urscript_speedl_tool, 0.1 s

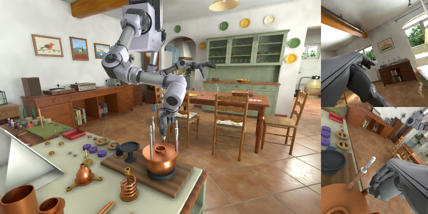R 10 297 678, -1 100 0, -24 0 97, 3, tips 15 39 124, 21 56 125, 5 58 125, -12 41 57, -27 39 53. L 398 41 1300, 56 71 -43, -76 65 8, 96, tips 15 12 123, 26 -105 124, 5 -106 125, -16 -106 122, -40 -102 103. Base. Camera 467, 0 25 97, 100 1 0

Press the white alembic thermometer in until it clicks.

speedl(in_tool([0.001, 0.013, 0.022, 0.00, 0.00, 0.00]), a=5) # right
rq_move(255) # right
set_thumb([0.009, 0.022, -0.021]) # right
set_index([0.000, -0.011, -0.011]) # right
set_middle([0.000, -0.019, -0.010]) # right
set_ring([0.000, 0.000, 0.000]) # right
set_little([0.000, 0.000, 0.000]) # right
speedl(in_tool([0.000, 0.000, 0.000, 0.00, 0.00, 0.00]), a=5) # left
rq_move(0) # left
set_thumb([0.000, 0.000, 0.000]) # left
set_index([0.000, 0.000, 0.000]) # left
set_middle([0.000, 0.000, 0.000]) # left
set_ring([0.000, 0.000, 0.000]) # left
set_little([0.000, 0.000, 0.000]) # left
set_base([0.000, 0.000, 0.00])
